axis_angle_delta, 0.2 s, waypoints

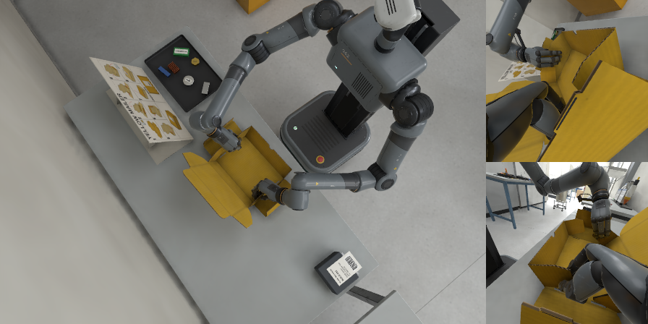R 557 -115 51, -41 -2 -91, -3 100 -1, 0, tips 19 36 122, 24 49 124, 6 51 124, -12 45 120. L 617 131 50, 45 0 -89, -5 100 -2, 0, tips 17 -36 123, 24 -51 125, 6 -50 124, -13 -50 121. Base. Camera 792 248 1511, -13 -18 -97, -81 58 0

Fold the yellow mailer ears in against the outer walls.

right position: 1.1 -0.1 -1.7; rotation: -0.32 -0.95 0.08 0.7; thumb: 0.4 3.0 -1.4; index: -0.2 -2.3 -1.2; middle: 0.0 -1.2 -0.7; ring: 0.0 -0.3 -0.2
left position: 0.0 0.0 -0.5; rotation: 0.05 0.99 -0.13 0.5; thumb: 0.2 -1.1 -0.3; index: 0.0 0.6 -0.2; middle: 0.0 0.3 -0.2; ring: 0.0 0.1 0.0
